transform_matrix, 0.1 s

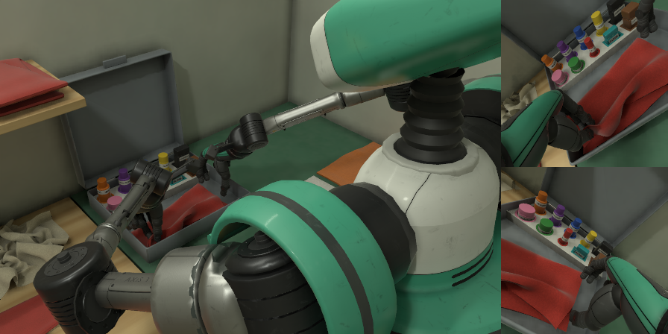R 627 -113 57, 5 7 -100, 100 6 5, 58, tips 15 11 124, 24 83 126, 7 83 125, -10 40 66, -21 39 60. L 585 84 33, -16 -5 -99, -99 0 16, 0, tips 15 -35 125, 25 -50 126, 6 -50 126, -10 -43 56, -22 -42 51. Base. Camera -194 457 789, 63 -53 -56, -64 -77 0
right matrix: -0.064 0.997 0.046 0.627 0.996 0.061 0.065 -0.113 0.062 0.050 -0.997 0.057; gripper: 0.058; thumb: 0.015 0.011 0.124; index: 0.024 0.083 0.126; middle: 0.007 0.083 0.125; ring: -0.010 0.040 0.066; little: -0.021 0.039 0.060
left matrix: 0.004 -0.987 -0.161 0.585 -0.999 0.003 -0.046 0.084 0.046 0.161 -0.986 0.033; gripper: 0.000; thumb: 0.015 -0.035 0.125; index: 0.025 -0.050 0.126; middle: 0.006 -0.050 0.126; ring: -0.010 -0.043 0.056; little: -0.022 -0.042 0.051
base: 0.000 0.000 0.000

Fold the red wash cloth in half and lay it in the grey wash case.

right thumb: 0.015 0.010 0.124; index: 0.023 0.084 0.125
left matrix: 0.004 -0.988 -0.153 0.586 -0.999 0.004 -0.048 0.083 0.048 0.153 -0.987 0.038; thumb: 0.019 -0.071 0.107; index: 0.018 -0.032 0.117; middle: 0.005 -0.033 0.115; ring: -0.011 -0.042 0.056; little: -0.021 -0.041 0.051
